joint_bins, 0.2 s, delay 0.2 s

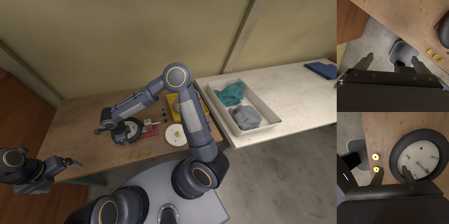R joints -19 56 37 97 -51 63 -8, 369 96 900, 1 0 -100, 100 -2 1, 52. L joints 0 -15 -17 129 -27 62 16, 252 338 991, 0 0 -100, 36 -93 0, 110. Torso joints 503. Base. Camera 40 -27 1508, 55 -23 -80, -38 -92 0

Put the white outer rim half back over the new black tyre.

128 128 128 128 128 128 128 120 128 128 128 128 128 128 128 255 128 128 128 128
